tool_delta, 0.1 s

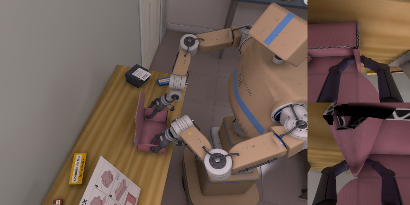R -27 1026 783, -61 79 6, -11 -1 -99, 26, tips 0 -19 144, 0 23 145. L -3 1009 556, -55 83 6, -12 0 -99, 2, tips 0 9 145, 0 -10 145. Base. Camera 1067, 0 77 64, 100 -1 0

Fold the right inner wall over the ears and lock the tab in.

R505498506503497497479t500508499i500490498 L504500504500501500498t500472483i500543466
